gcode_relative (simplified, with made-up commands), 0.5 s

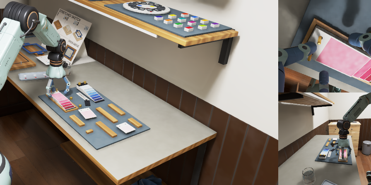R 394 355 43, -1 3 -100, 12 -99 -3, 64, tips 0 -23 146, 42 24 147, -43 23 147. Base. Camera -144 -1111 833, 53 72 -44, 83 -54 10

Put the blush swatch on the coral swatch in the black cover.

G91 G1 X0.0 Y-0.1 Z13.8 A0.0 B0.0 C2.0 S85.5
M100 (thumb) 0.0 -28.6 0.5
M100 (index) 0.5 1.5 -1.0
M100 (middle) -0.5 1.9 -0.9
